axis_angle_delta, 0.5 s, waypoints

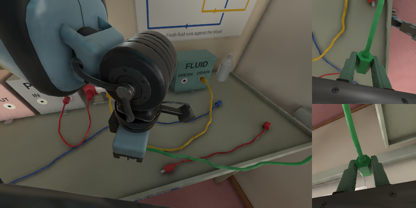R 364 -519 170, 8 -38 -92, 98 21 -1, 28. L 296 76 168, -1 19 -98, -100 0 1, 28. Base. Head 6 45. Camera 178 9 441, 70 8 -71, 11 -99 0

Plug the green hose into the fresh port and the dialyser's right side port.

right position: 11.8 14.0 3.1; rotation: 0.01 -0.01 1.00 30.5; gripper: 0.1
left position: 10.3 2.0 3.3; rotation: 0.00 0.01 -1.00 16.5; gripper: 0.0
base: 0.0 0.0 0.0
head: -0.1 -0.1
